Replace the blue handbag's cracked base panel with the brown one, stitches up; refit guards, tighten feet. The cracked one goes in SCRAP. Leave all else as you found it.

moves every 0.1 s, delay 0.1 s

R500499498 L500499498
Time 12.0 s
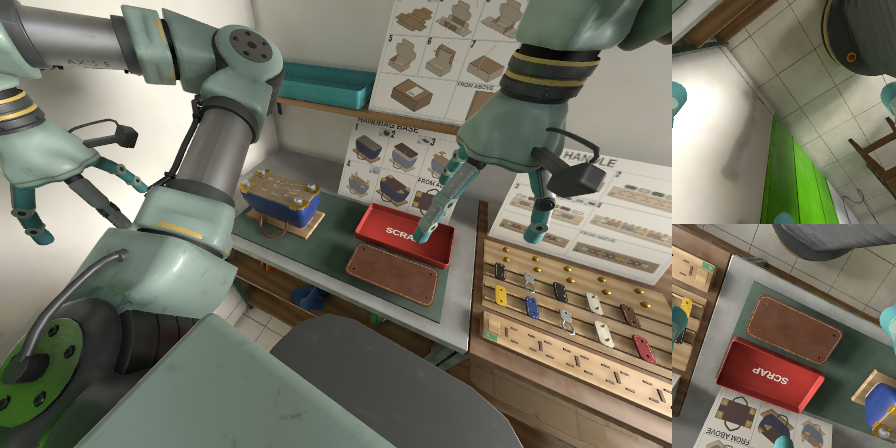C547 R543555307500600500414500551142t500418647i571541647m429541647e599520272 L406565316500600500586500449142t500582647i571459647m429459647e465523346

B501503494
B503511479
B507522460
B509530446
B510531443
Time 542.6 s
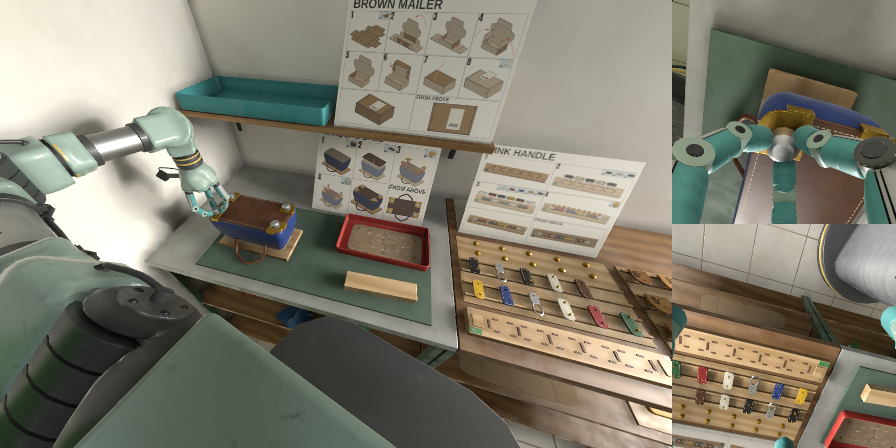C547 R611574251500600500414500551142t500418647i571541646m429541646e635540189 L408613374500600500461500592019t500517646i516491646m485492647e376547311

L500499498500578501500
L499499498500578500500
L499499498500574500500t500490495i489507494m512506494
L499499498500554500500t500497498i496503498m504502498
L499498498500528500500t500501500i501500500m499500500
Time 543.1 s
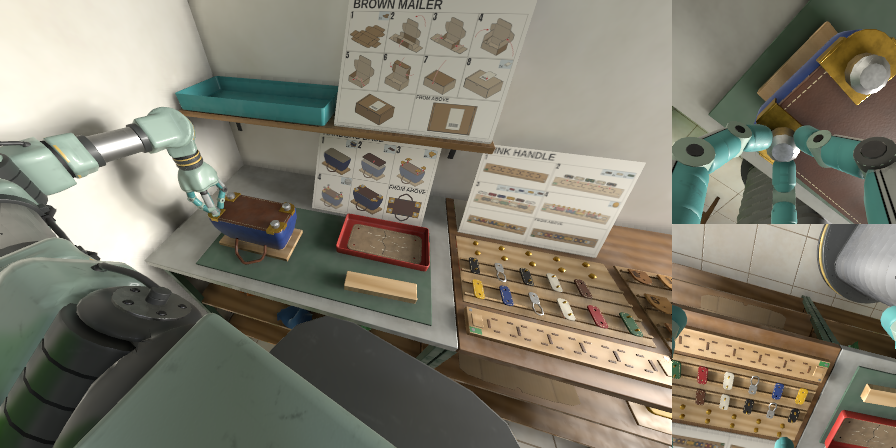C547 R611574251500600500414500551142t500418647i571541646m429541646e635540190 L408613374500600500560500580019t500517646i516491646m485492647e376548311

L499498499500489500500t500502500i502499500m498499500
L498498499500457500500t500503500i503498500m498498500
L499499499500435500500t500503500i503498500m497497500
L499498499500426500500t500505500i503498500m495497500
L500499499500423500500
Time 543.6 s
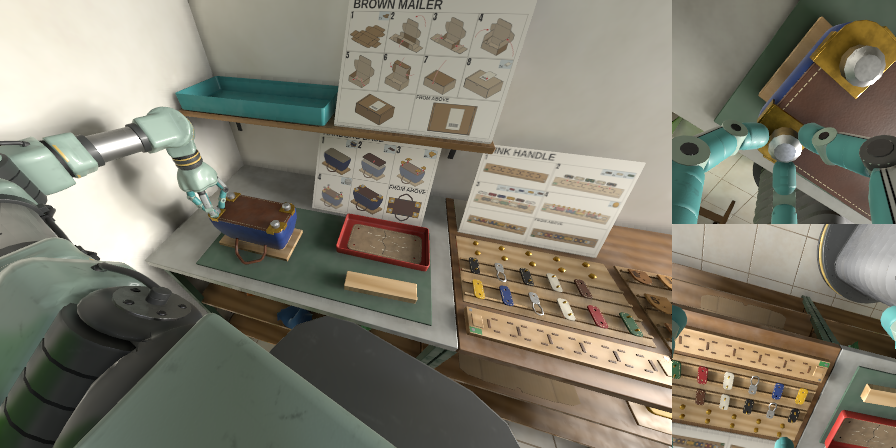C547 R611574251500600500414500551142t500418647i571541646m429541646e635540190 L408613374500600500552500585026t500521646i519489646m482490647e376548311

L500498499500422500500
L500499499500422500500m499499500
L500499499500422500500e500505502
L500499498500422500500
L500499498500422500500i501500501
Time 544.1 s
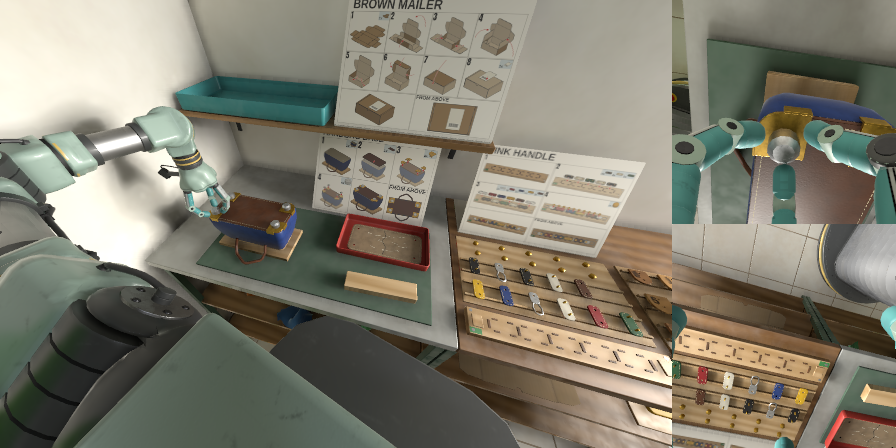C547 R611574251500600500414500551142t500418647i571541646m429541646e635540190 L408613374500600500452500588033t500525647i521488646m478488647e376547312

L500498498500422500500
L500498499500422500500
L500498499500422500500
L500499499500422500500
L500499499500422500500
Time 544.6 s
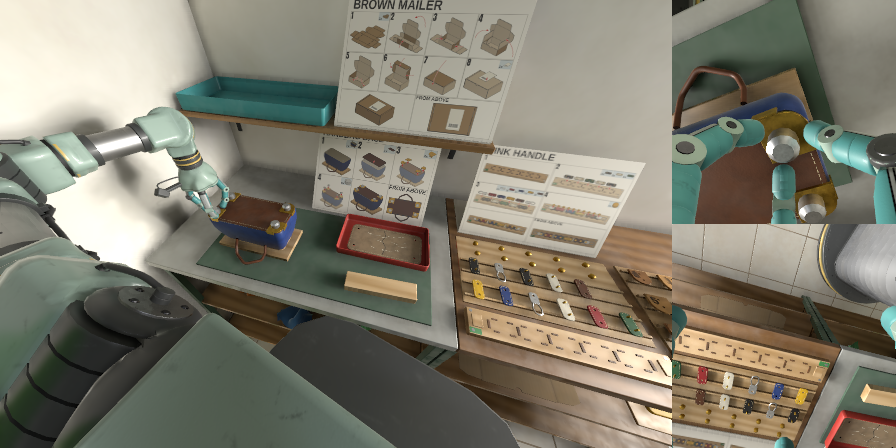C547 R611574251500600500414500551142t500418647i571541646m429541646e635540190 L408614374500600500400500502034t500525647i522488647m478487647e376548312

L500499498500422500500
L500498498500422500500
L500498498500422500500
L500498498500422500500
L500499498500422500500
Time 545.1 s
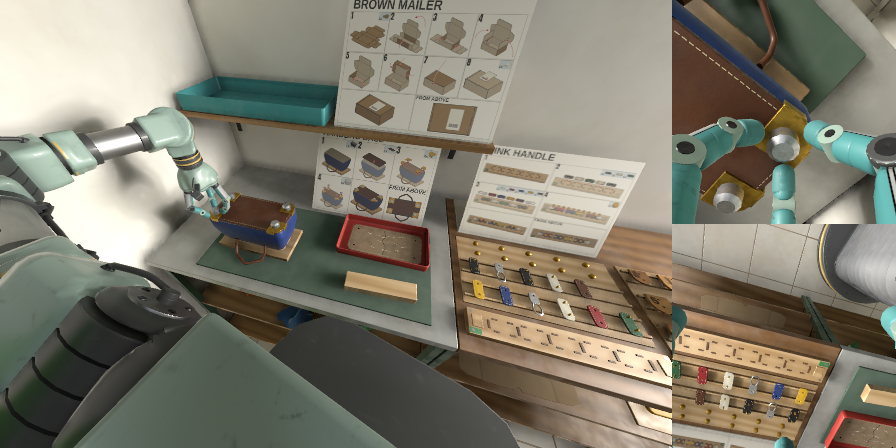C547 R611574251500600500414500551142t500418647i571541646m429541646e635540190 L408613374500600500449500414034t500525647i522488647m478487647e376546312

L500499499500422500500e501499501
L500499499500422500500
L499499499500422500500
L499498498500422500500e501493500
L500498498501422500500
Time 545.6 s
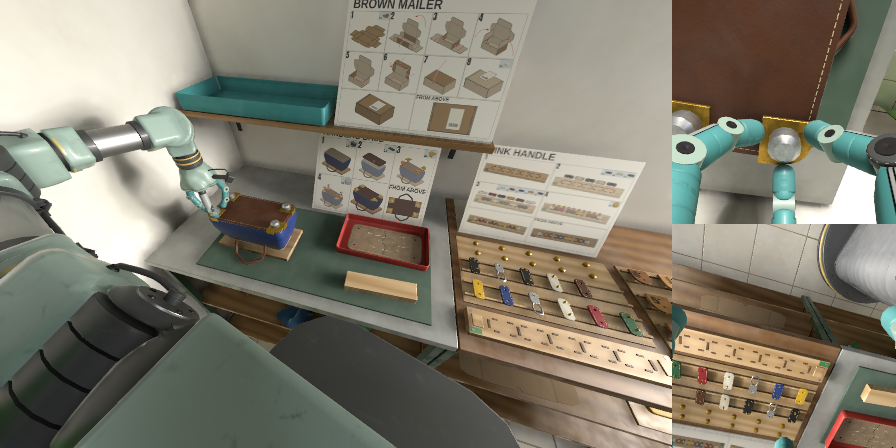C547 R611574251500600500414500551142t500418647i571541646m429541646e635540190 L408613375500600500550500413034t500525647i522488647m478487647e377544312

L500498498501422500500t500496500i495502500m504502500
L500499498501422500500t500495500i495503500m505503500e504487503
L500499498500426500500t500495500i494503500
L500499498500445500500t500495500i494503500m505503500
Lt500497500i494503500m505503500
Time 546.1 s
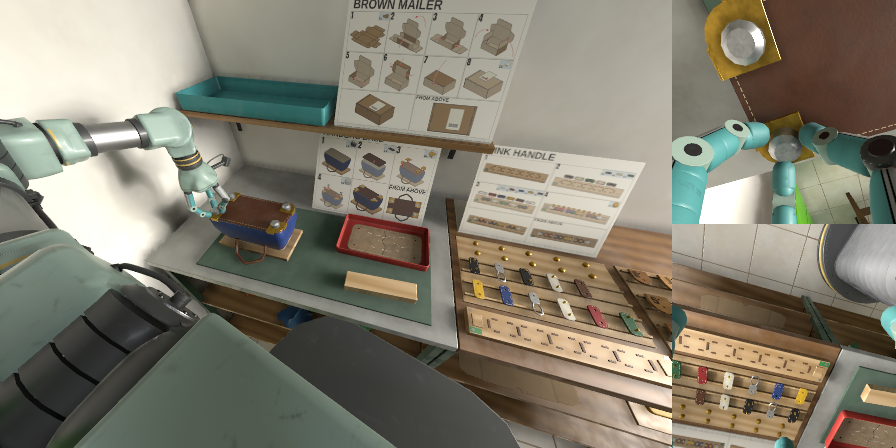C547 R611574251500600500414500551142t500418647i571541646m429541646e635540190 L408614374500600500600500500025t500521647i518490647m482490647e378539312

Lt500499500i498501499m501501500
Lt500495497i492504495m507504496
Lt500490495i486507492m513508492
Lt500486494i481509490m517510490
Lt500491496i487505494m511507494
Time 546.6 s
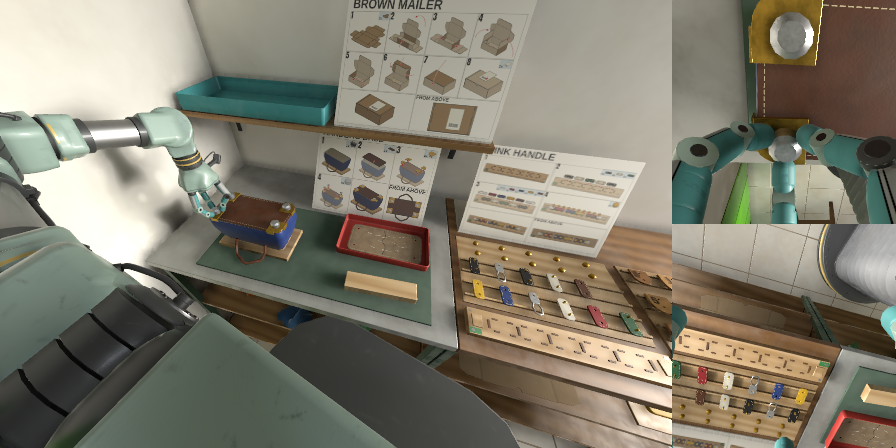C547 R611574251500600500414500551142t500418647i571541646m429541646e635540190 L408614374500600500596500528020t500519646i516492647m485491647e379536312

hold
L500497497
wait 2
Lt500491496i486505493m512508493
Lt500490495i484506492m513509492
Lt500488494i483507491m515510491
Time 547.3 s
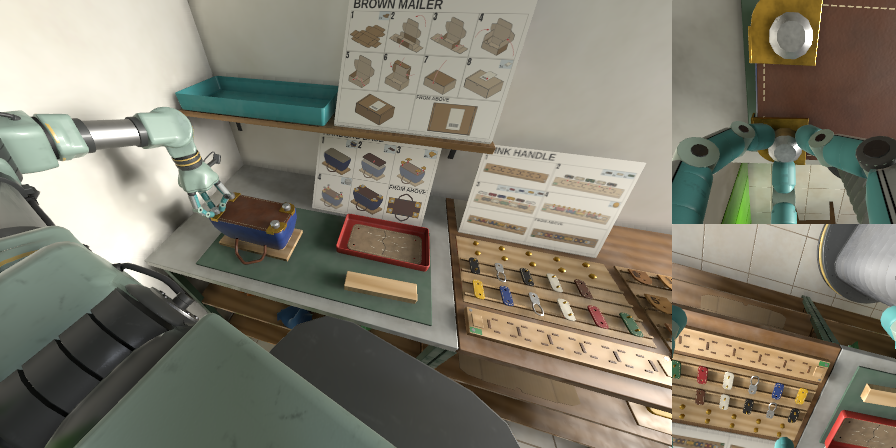C547 R611574251500600500414500551142t500418647i571541646m429541646e635540189 L408614374500600500596500527019t500518646i515493647m485491646e379536312

Li482507490
L500497497500512500500
L500497497500534500500
L500497497500557500500
L500497497500571500500
L500497497500577500500
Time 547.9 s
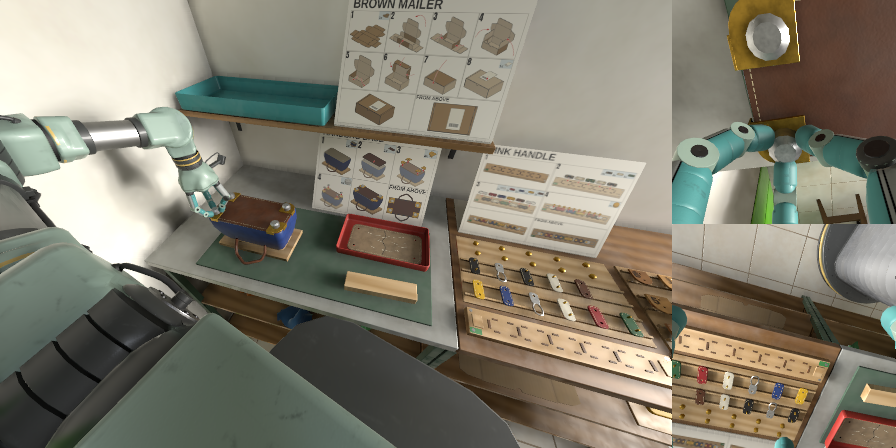C547 R611574251500600500414500551142t500418647i571541646m429541646e635540189 L408614374500600500600500502019t500518646i515492646m484492646e378538312

L500497497500578500500
L500498497500579500500
L500498497500579500500
L499497497500579500500i483508491m517508491
L499497497500579500500
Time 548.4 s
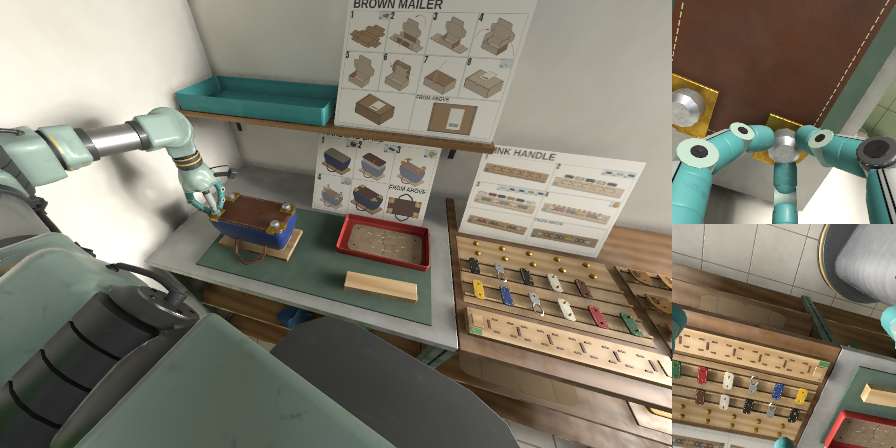C547 R611574251500600500414500551142t500418647i571541646m429541646e635540189 L408614374500600500552500415019t500518646i514491646m484492646e377543311

L499497497500579500500
L499498497500579500500
L499497497500579500500
L499497497500579501500
L499497498500579501500
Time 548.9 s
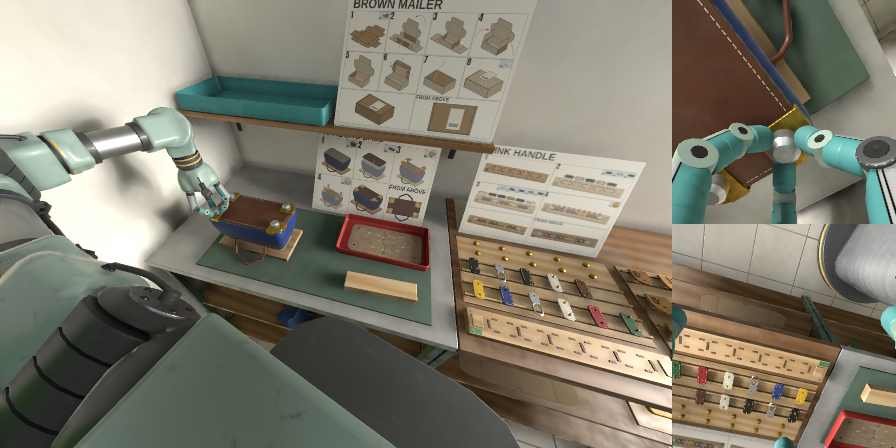C547 R611574251500600500414500551142t500418647i571541646m429541646e635540189 L408614374501600500451500413019t500517646i514491647m484491647e376545311

L499497498500579500500
L499497498500579500500
L499498498500578500500
L500498498501578500500t500490496i484510491m518508490
L500497498501578500500
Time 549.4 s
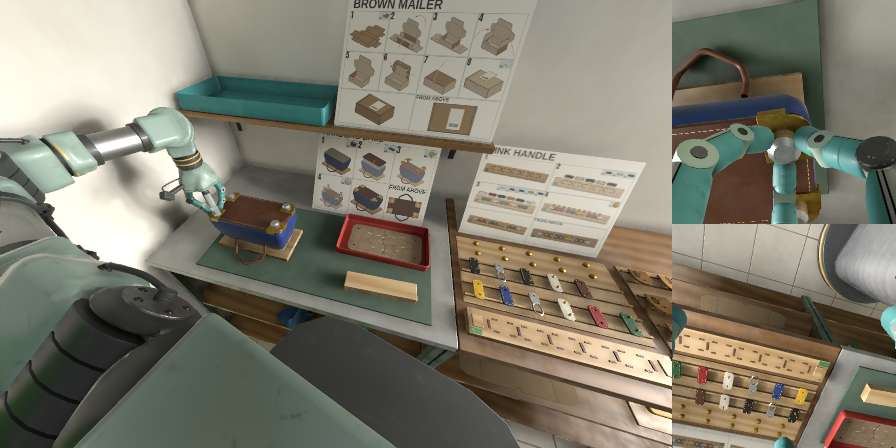C547 R611574251500600500414500551142t500418647i571541646m429541646e635540189 L408614374500600499400500500019t500517646i514491647m484491647e376547311

L500497498500578500500
L500497498500578500500
L500498498500578500500
L500498498500578500500
L500498498500578500500
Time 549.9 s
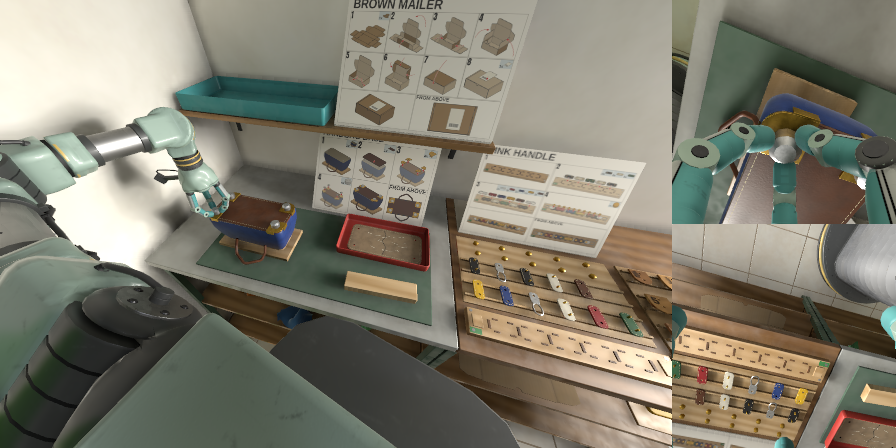C547 R611574251500600500414500551142t500418647i571541646m429541646e635540189 L408614374500600500451500587019t500518646i514492647m484491647e376548311

L500498498500578500500
L500498498500578500500t500488494i484508491m518508490
L500498498500578500500
L500497498500566500500t500494497i492504496m509504496
L500497497500543500500t500500501i499500500m500500501
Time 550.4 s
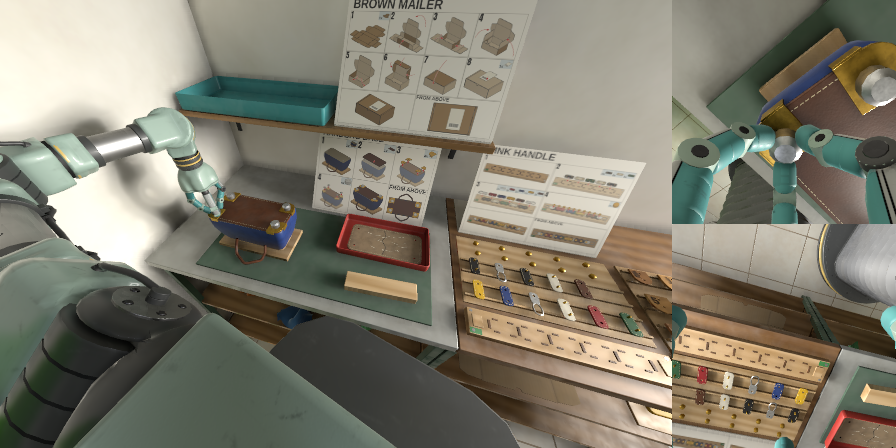C547 R611574251500600500414500551142t500418647i571541646m429541646e635540189 L408614374500600500551500586019t500518646i514492647m484492646e376548311

L500497497500509500500t500501500i501499500m499499500
L500497497500472500500t500502500i502499500m498498500
L500498498500445500500t500503499i503498499m497498499
L500498498501429500500t500505499i506496499m495497499
L500499499501424500500t500505500i505497500m496498500
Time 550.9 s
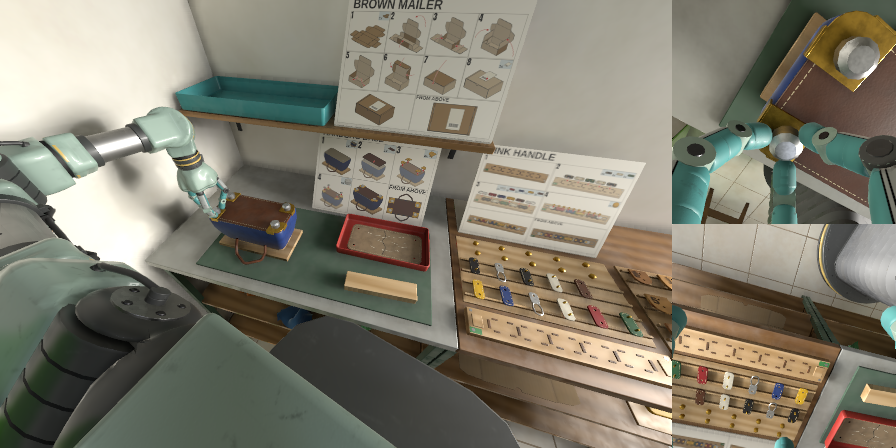C547 R611574251500600500414500551142t500418647i571541646m429541646e635540190 L408613374500600500552501585026t500522647i518490647m482490646e376548311

L500499499501423500500t500502500e500504502
L500499499500422500500i501499500
L501498499500422500500m500499500
L500498499500422500500m500499500
L500499498500422500500
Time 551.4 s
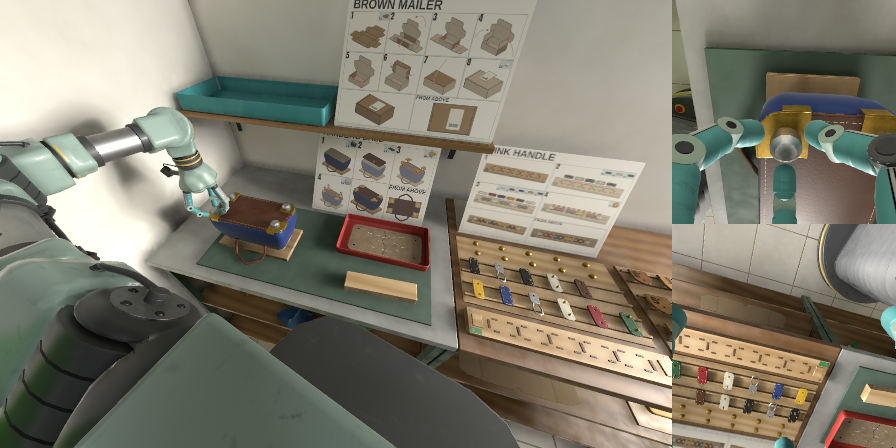C547 R611574251500600500414500551142t500418647i571541646m429541646e635540190 L408613374500600500462500592034t500525646i522488646m479488646e376548311

L500499498500422500500
L500499499500422500500
L500499499500422500500
L500498499500422500500
L500499498500422500500
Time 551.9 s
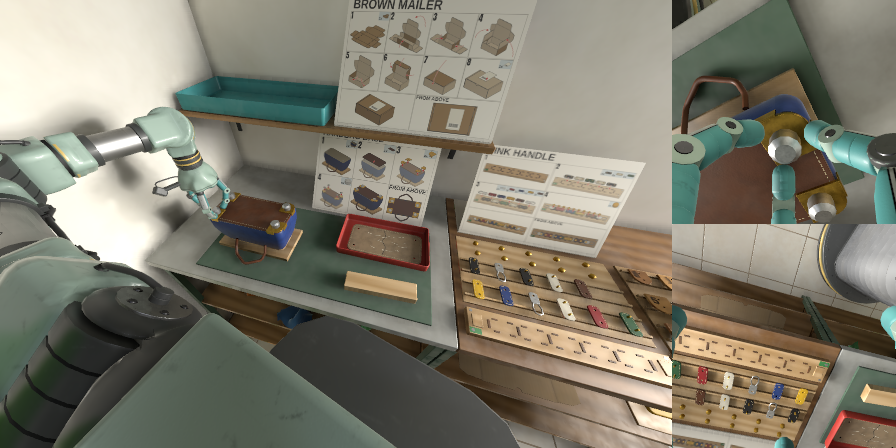C547 R611574251500600500414500551142t500418647i571541646m429541646e635540190 L408613374500600500401500512034t500525646i522488646m479487646e376548312

L500498498500422500500
L500499498500422500500
L500498499500422500500
L500499499500422500500
L500499499500422500500
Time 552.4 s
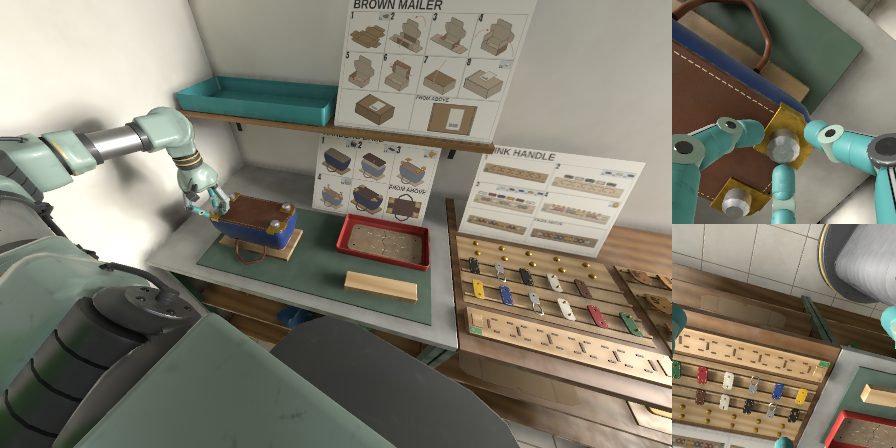C547 R611574251500600500414500551142t500418647i571541646m429541646e635540190 L408613374500600499440500420034t500525646i522488646m479487646e376546311

L500499498500422500500e501500502
L500498498500422500500
L499498498500423500500
L499498498500423500500
L500498499500422500500
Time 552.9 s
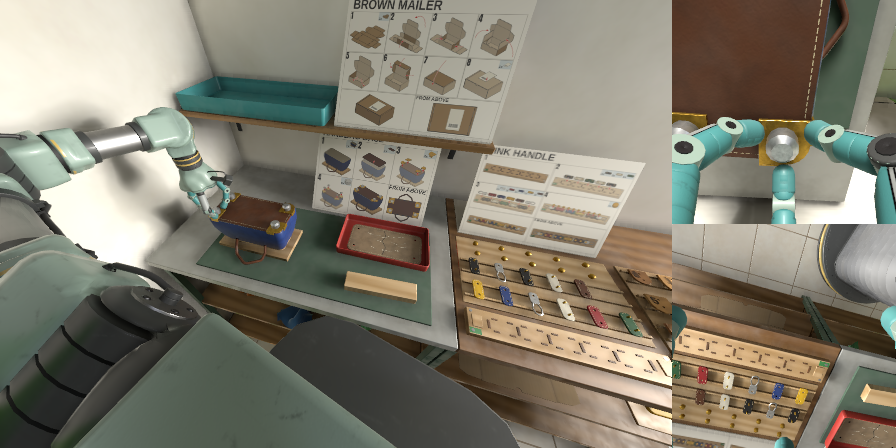C547 R611574251500600500414500551142t500418647i571541646m429541646e635540190 L408614374501600500540499409034t500525646i522488646m479487646e376545311

L500499498500422500500
L500499499500422500500t500495500i496502500m504503500
L500499498500422501500e504486502
L500499498500435500500t500495500i496502500m504503500
L500498498500457500500t500495500i496502500m504502500
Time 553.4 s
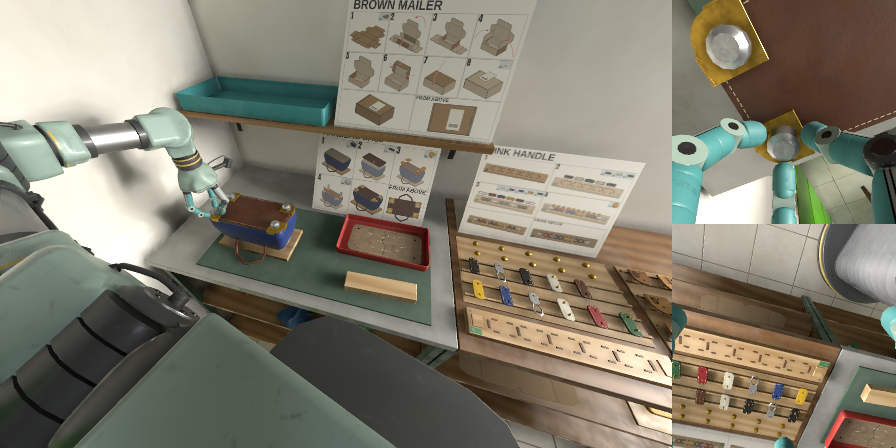C547 R611574251500600500414500551142t500418647i571541646m429541646e635540190 L408614374500600500599500490028t500522646i520489646m481489647e378539312

Lt500495500i496502500m504502500
Lt500501500i498501500m504502500
Li500500499m505503500
Lt500494497i493504497m506503497
L500499499501504500500t500489496i489506495m509505494
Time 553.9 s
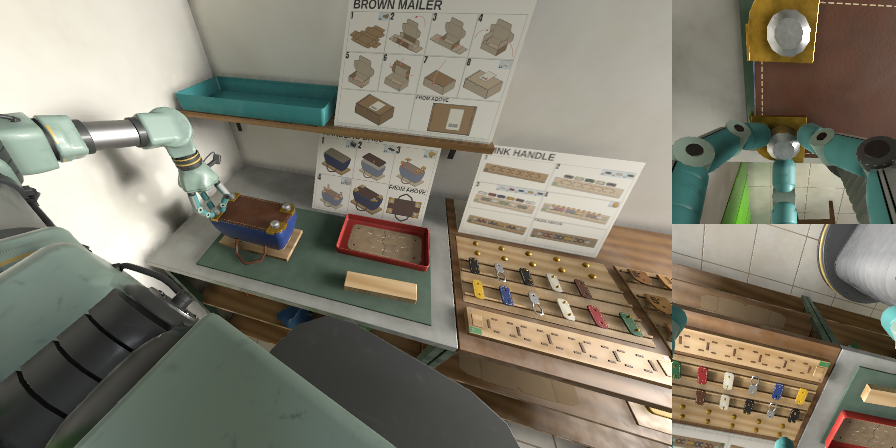C547 R611574251500600500414500551142t500418647i571541646m429541646e635540190 L408614374500600500596500527022t500520647i518490647m485492647e378537312

L500499499501523500500t500491497i490505496m508504495
L500499499500546500500t500491497i490506495m510505495
L499499498500565500500t500490496i489508494m512507494
L499499498500574500500
L499499498500577500500m512506494
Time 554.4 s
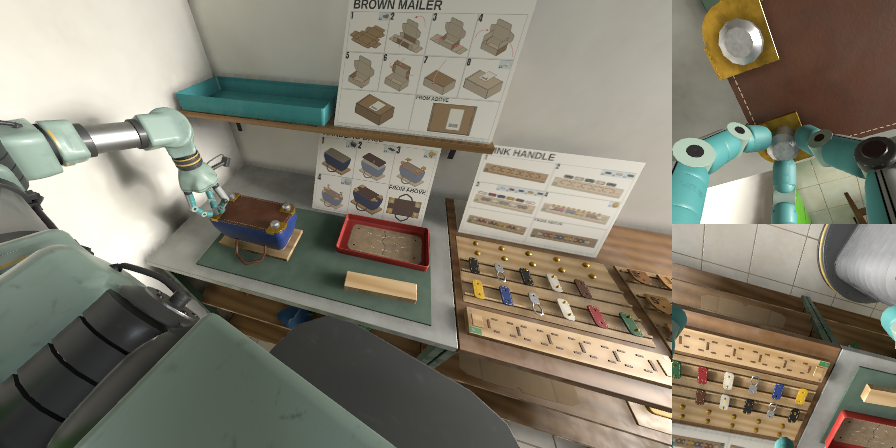C547 R611574251500600500414500551142t500418647i571541646m429541646e635540190 L408614374501600500598499481019t500518647i516490646m485492646e378539312

L500499498500578500500t500489495i487509493m513507493
L500499498500578500500t500488495i486510492m515508492
L500498498500578500500t500487494i484511491m517509491
L500499498500578500500
L500499498500578500500
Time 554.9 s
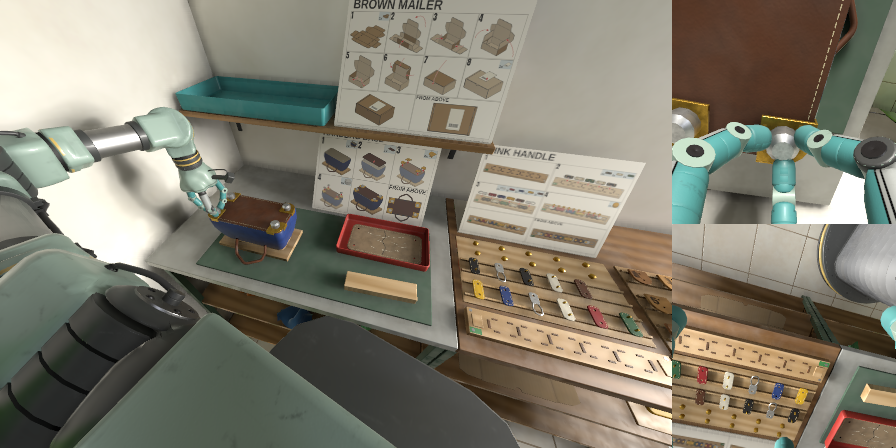C547 R611574251500600500414500551142t500418647i571541646m429541646e635540190 L408614374500600500532500405019t500517646i516490646m486492646e377544311

L501499498500578500500m516509491
L501499498500578500500
L501499497500578500500
L500499497500578500500
L500499497500578500500
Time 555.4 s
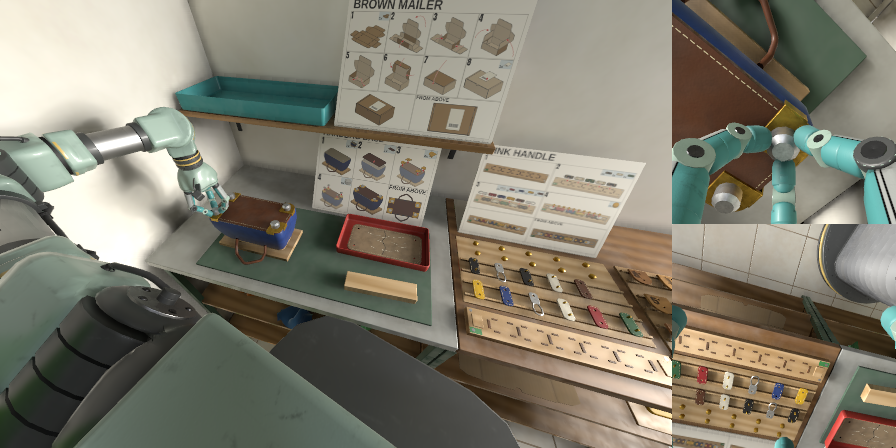C547 R611574251500600500414500551142t500418647i571541646m429541646e635540189 L408614374500600500434500425019t500517646i515490646m485491646e376546311

L500499497500578500500m516508491
L500499497500578500500
L500499497500578500500
L500499497500578500500
L500499497500578500500
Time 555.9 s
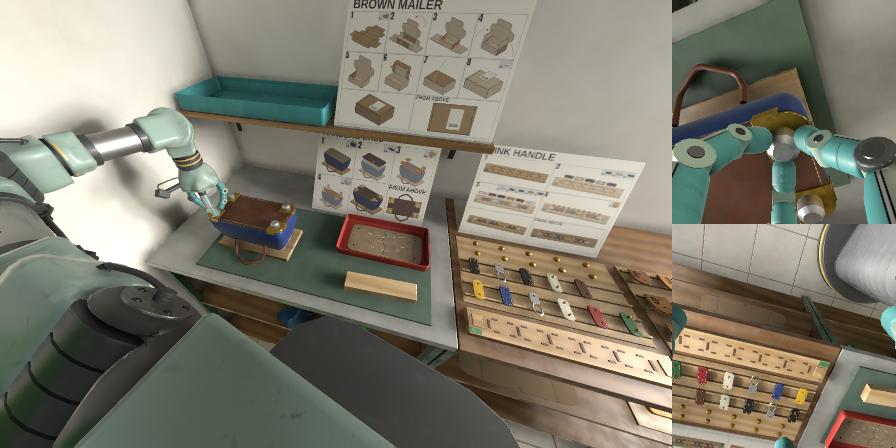C547 R611574251500600500414500551142t500418647i571541646m429541646e635540189 L408614374500600500402500521019t500517646i514490646m485491646e376547311

L500499497500579500500
L499499497500579501500
L499499497500578501500m518508491
L499499497500578501500
L499498498500578500500
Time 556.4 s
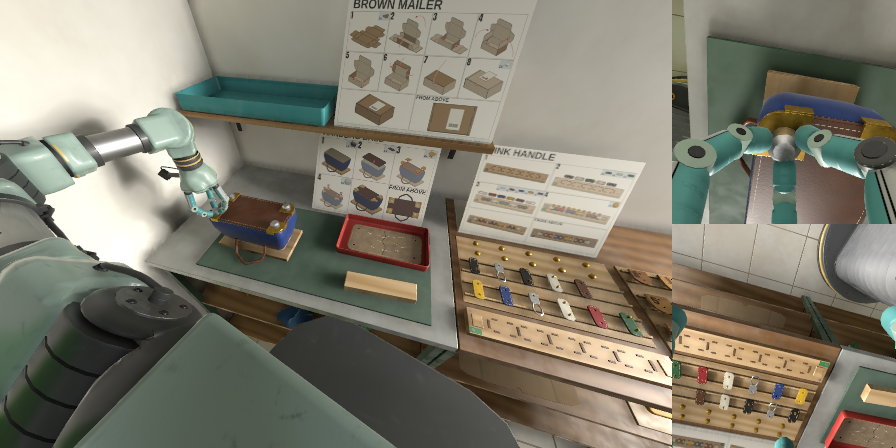C547 R611574251500600500414500551142t500418647i571541646m429541646e635540189 L408614374500600500470500595019t500518647i514490646m485492646e376547311

L499498498500578500500
L499499498500578500500
L499499498500574500500t499489495i489508494m513505494
L499498498500555501500t500496498i496503498m504502498
L499498498500528500500t500501500i501500500m499500500
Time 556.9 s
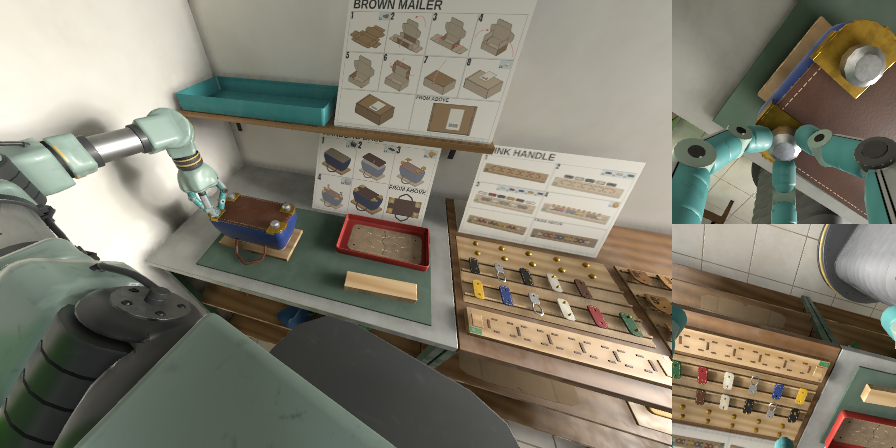C547 R611574251500600500414500551142t500418647i571541646m429541646e635540189 L408614374500600500567500574019t500518647i515490646m486492646e376548311

L499498498500489500500t500502500i501499500m498499500
L499498498500457500500t500503500i502498500m497498500
L500498498500435500500t500504500i503498500m497497500
L500499499500426500500t500505500i505498500m495497500
L500499499500424500500t500503500e500505502
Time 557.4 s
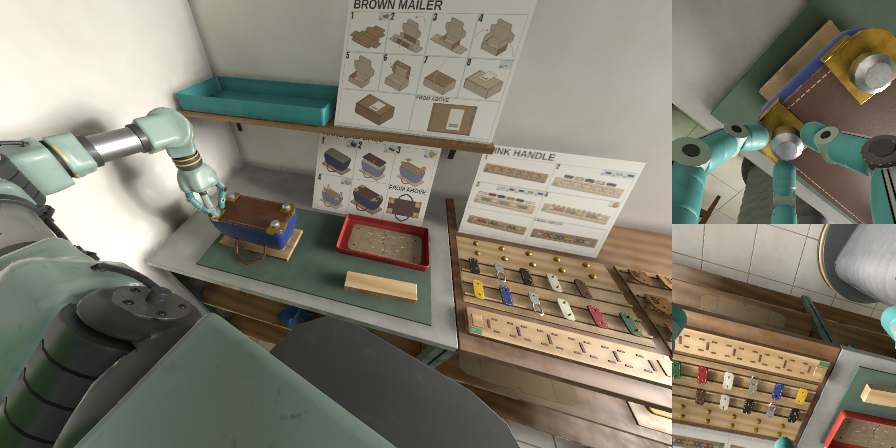C547 R611574251500600500414500551142t500418647i571541646m429541646e635540190 L408614374500600500543500590028t500523647i518488647m482490647e376548311

L500499499500423500500
L500499499500422501500m499499500
L500498499500422501500
L500498499500422501500
L500498498500422500500
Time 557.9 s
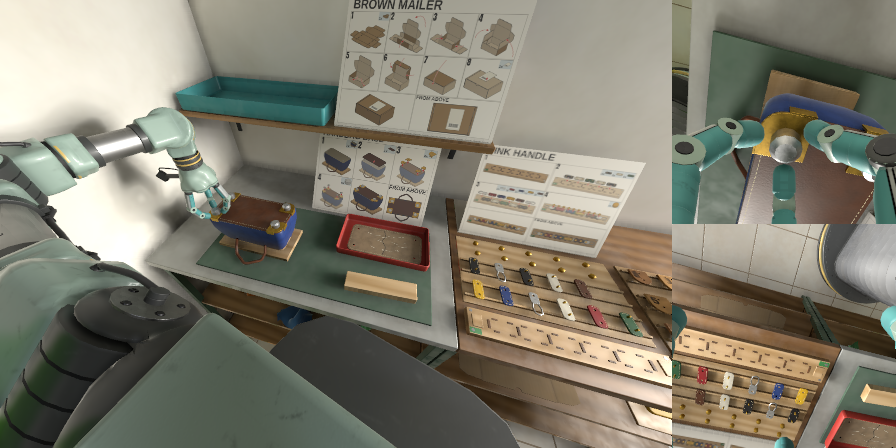C547 R611574251500600500414500551142t500418647i571541646m429541646e635540190 L408614374500600500443500583034t500525647i522487647m479488647e376548311

L500499498500422500500
L500499499501422500500
L500499499500422500500
L500498499500422500500
L500499498500422500500
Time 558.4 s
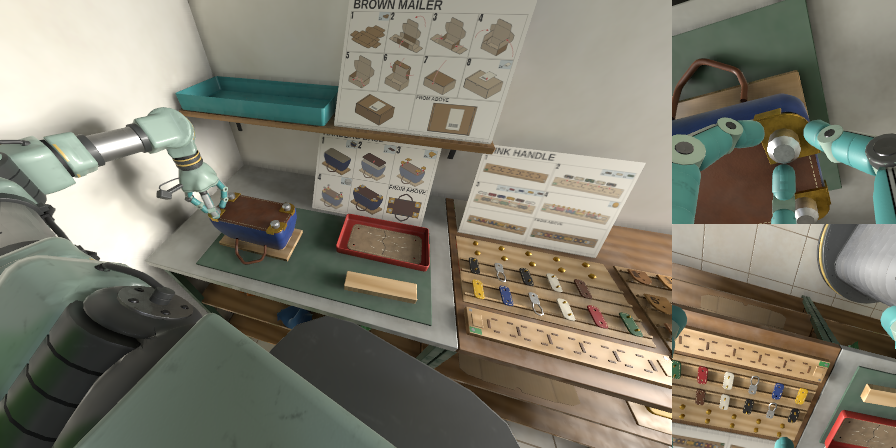C547 R611574251500600500414500551142t500418647i571541646m429541646e635540190 L408614374500600500402500481034t500525647i522487647m479488647e376547312

L500499498500422500500
L500499498500423500500
L500498499500423500500
L500498499500423500500
L500498499500422500500e501501502
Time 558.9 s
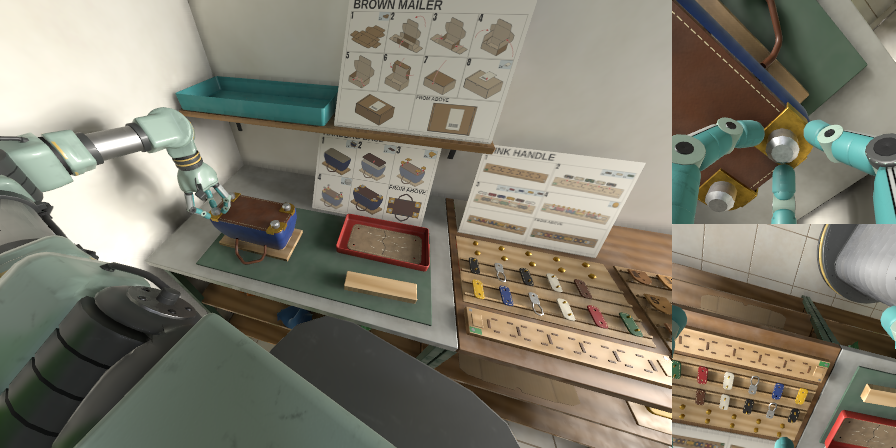C547 R611574251500600500414500551142t500418647i571541646m429541646e635540190 L408614374500600499458500409034t500525647i522487647m479488647e376546312

L500499498500422500500
L500499498500422500500
L500499498500422500500
L499499498500422500500
L500498498500422500500
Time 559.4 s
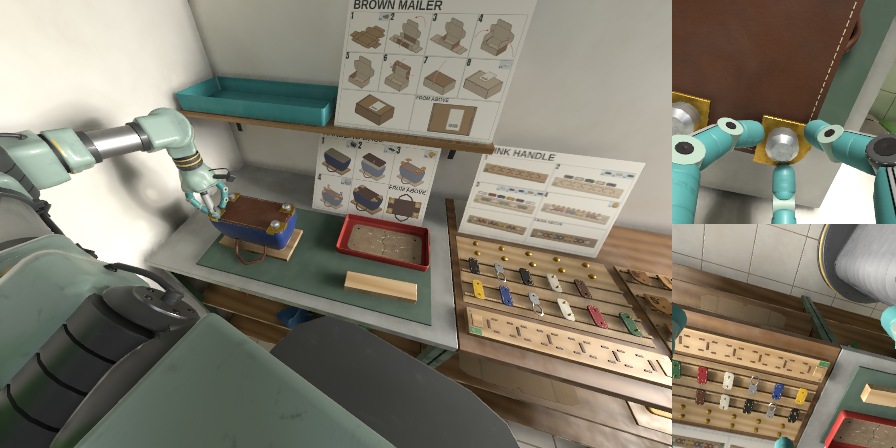C547 R611574251500600500414500551142t500418647i571541646m429541646e635540190 L408614374500600500558499418034t500525647i522487647m479488647e377545312

L500498498500422500500t500495500i497502500m504502500
L500498499500422501500t500494500i496503500e503491502
L500499499500426501500t500494500i496503500m504503500
L500499499500446500500t500494500i496503500m504503500
L500499498501469500500t500496500i496502500m504503500
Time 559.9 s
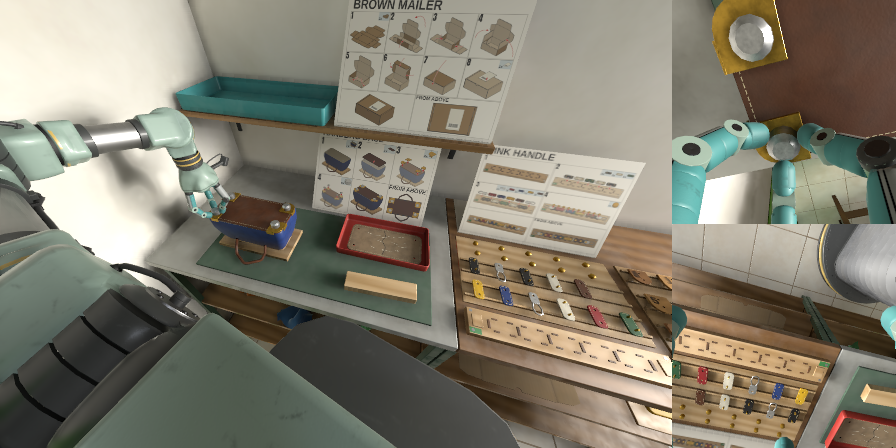C547 R611574251500600500414500551142t500418647i571541646m429541646e635540190 L408614374500600500599500516023t500519647i518490647m483490647e378539312

Lt500500499i499500500m505502500
L499499498t500497498i497501499m502501499
Lt500491496i491504496m507504496
L499499499500500500500t500486494i485508492m512507492
Lt500484493i482510490m515509491
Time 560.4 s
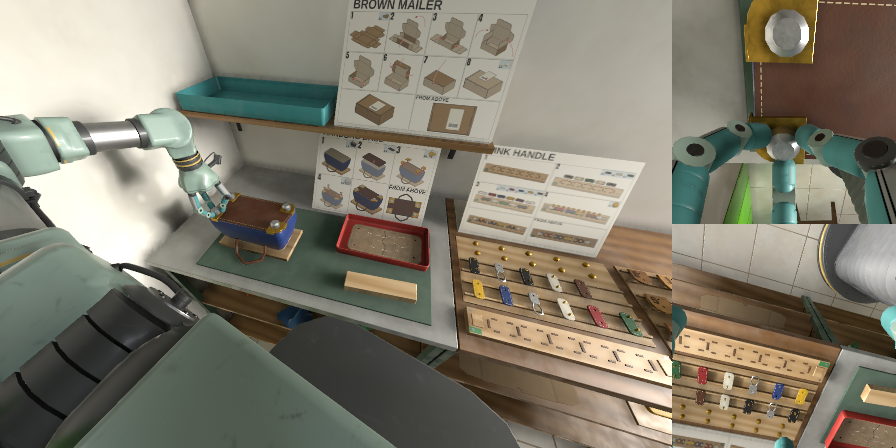C547 R611574251500600500414500551142t500418647i571541646m429541646e635540190 L408614374500600500597500526020t500518647i517491647m485492646e378537312

hold
hold
L499498498500522500500
L499498498500543500500i484510491
L499498498500562500500
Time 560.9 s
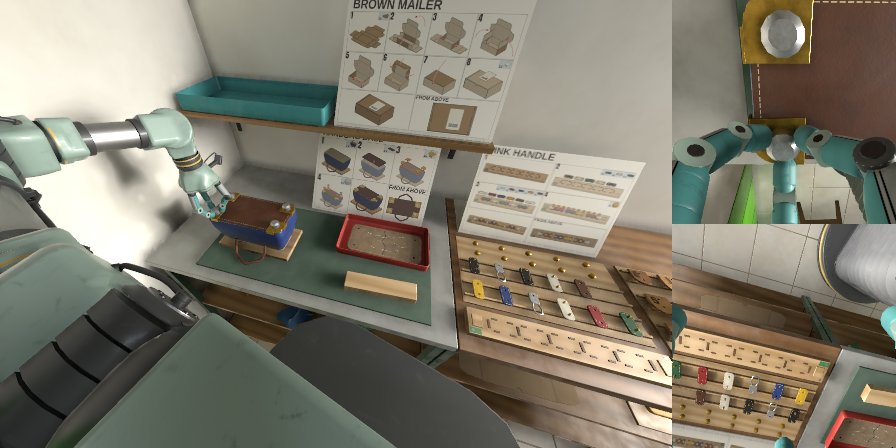C547 R611574251500600500414500551142t500418647i571541646m429541646e635540190 L408614374500600500598500518019t500517647i516491646m485492646e378538312

L499498498500569500500
L499498498500571500500
L499498498500572500500
L500498498500572500500i484512491m515508492
L500498498500572500500
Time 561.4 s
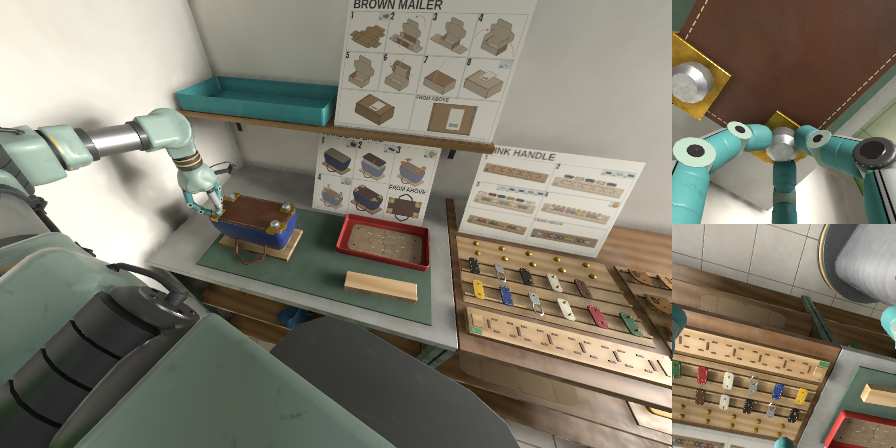C547 R611574251500600500414500551142t500418647i571541646m429541646e635540190 L408614374500600500573500432018t500517647i516490646m486492646e377542311

L500498498500572500500
L500498498500572500500
L500498498500572500500
L500498498500570500500
L500498498500561500500
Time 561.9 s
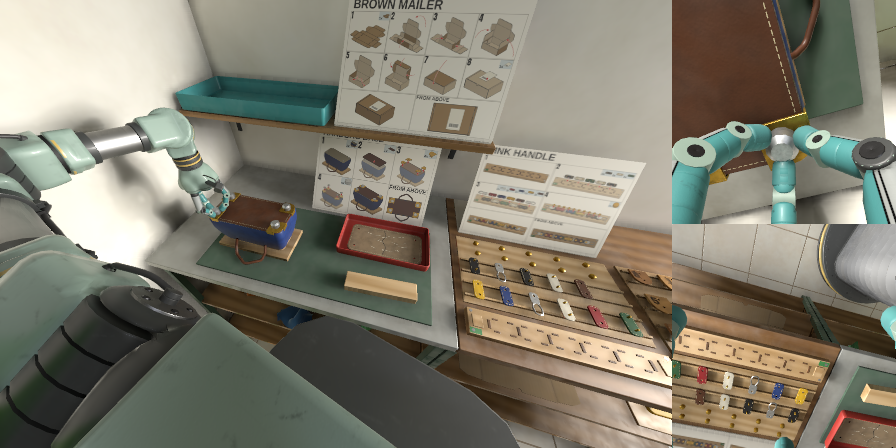C547 R611574251500600500414500551142t500418647i571541646m429541646e635540189 L408614374500600500485500401018t500516646i516490647m485492646e377545311

L501498498500550500500
L501498498500541500500
L501498498500536500500t500487494i484513490m516508491
L501498498500535500500
L501498497500535500500
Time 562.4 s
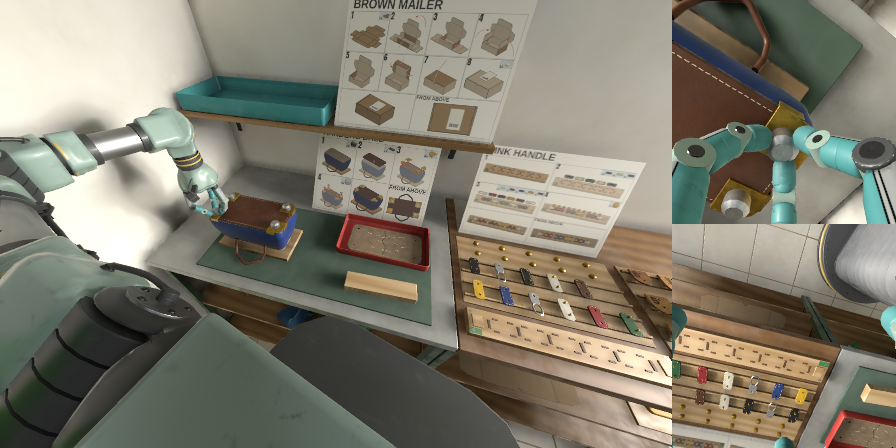C547 R611574251500600500414500551142t500418647i571541646m429541646e635540189 L408614374500600499428500431018t500516647i516490647m485492646e377546311

L500498497500535500500
L500498497500534500500
L500498497500534500500
L500498497500533500500i485514490m517508491
L500498497500528500500
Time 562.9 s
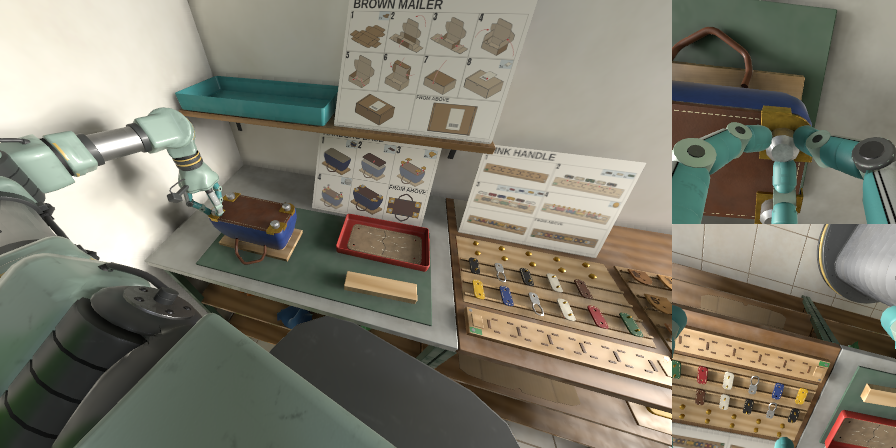C547 R611574251500600500414500551142t500418647i571541646m429541646e635540189 L408614374500600500403500475019t500517647i515490646m485492646e376547311

L500498497500521500500
L500498497500515500500
L500498498500495500500
Li486515490m518506491
hold
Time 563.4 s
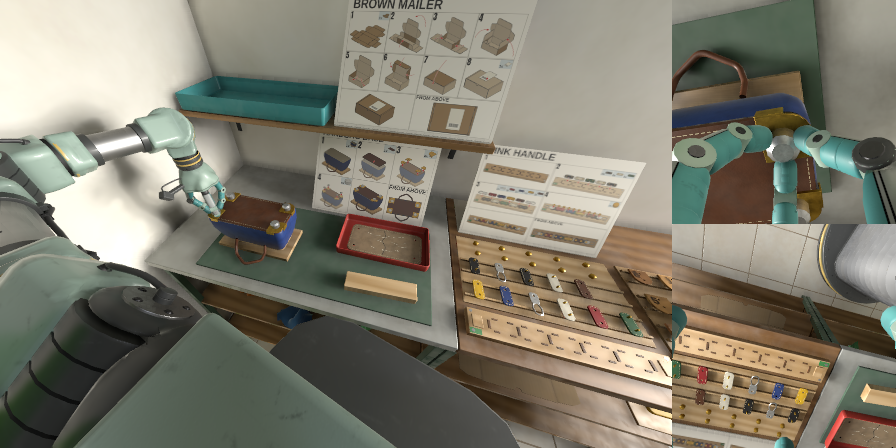C547 R611574251500600500414500551142t500418647i571541646m429541646e635540189 L408614374500600500400500490018t500517647i515490646m485492646e376547311

hold
hold
L500498497500507500500
L500498497500515500500
L500498497501522500500
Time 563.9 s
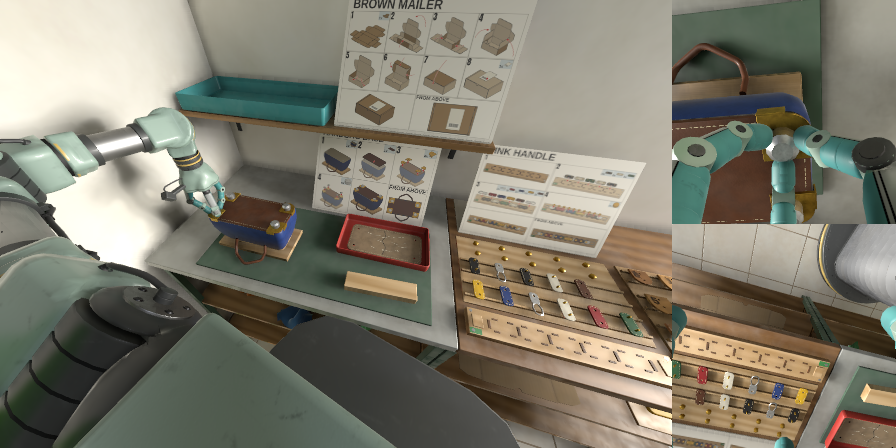C547 R611574251500600500414500551142t500418647i571541646m429541646e635540189 L408614374500600500401500487019t500517647i516491646m485491646e376547311

L500498497501523500500
L500498497500518500500
hold
hold
L500498498500501500500
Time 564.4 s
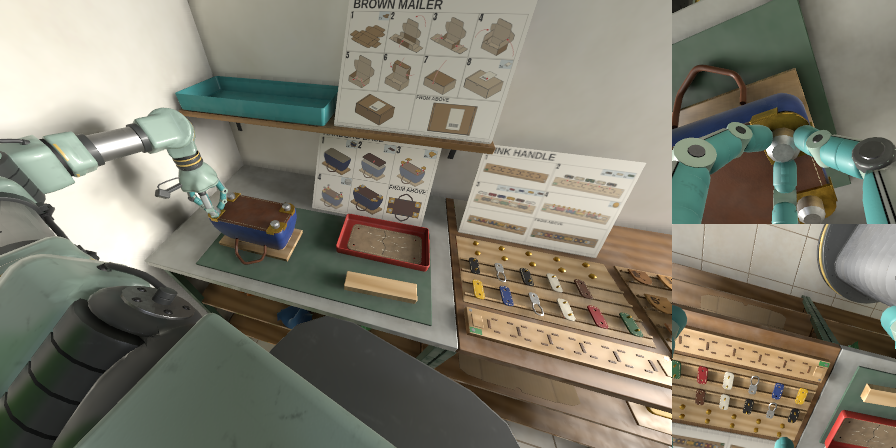C547 R611574251500600500414500551142t500418647i571541646m429541646e635540189 L408614374500600500401500511019t500517647i515491646m485492646e376547311

hold
hold
L499498498500505500500
L499498498500510500500i487516490
L499498498500511500500
hold
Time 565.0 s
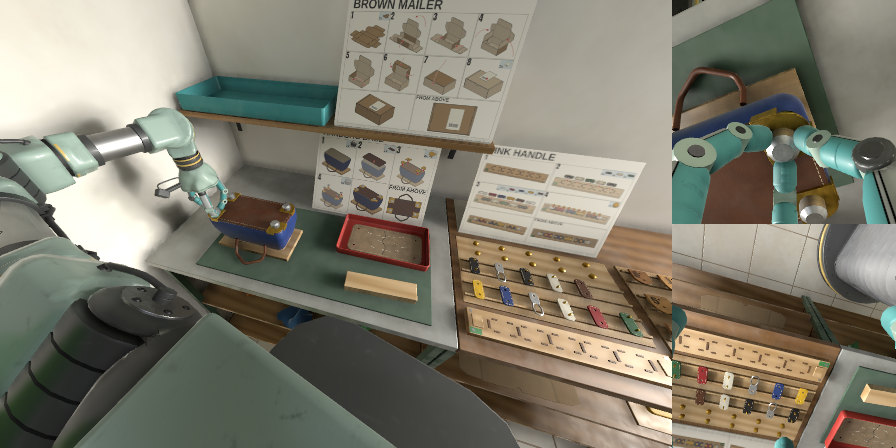C547 R611574251500600500414500551142t500418647i571541646m429541646e635540189 L408614374500600500401500515019t500517647i516491646m485492646e376547311

hold
hold
hold
L500498498500506500500
L500498498500511500500
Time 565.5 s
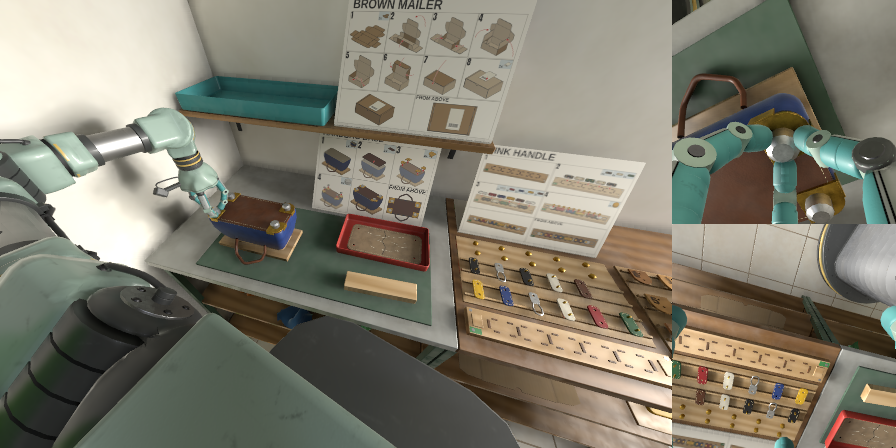C547 R611574251500600500414500551142t500418647i571541646m429541646e635540189 L408614374500600500402500522019t500517647i516491646m485492646e376547311

L500498498500511500500
hold
Li487517490m519505490
hold
hold
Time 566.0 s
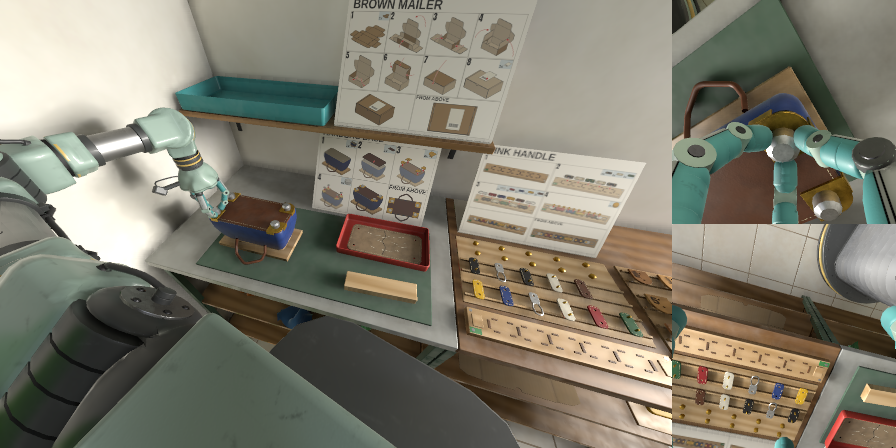C547 R611574251500600500414500551142t500418647i571541646m429541646e635540189 L408614374500600500405500531019t500517647i515491646m485492646e376547311

Lt500493498i493508496m510502496
L499497497t500499500i499500500m500500501
L499496497t500501500i501499500m499499500
L500493498t500500499i500501499m501500499
L502485499t500501499i501501499m501500499
L507477499501499500500t500502500i503500500m500499499
L523476500500492500500t500508500i507497501m495496500
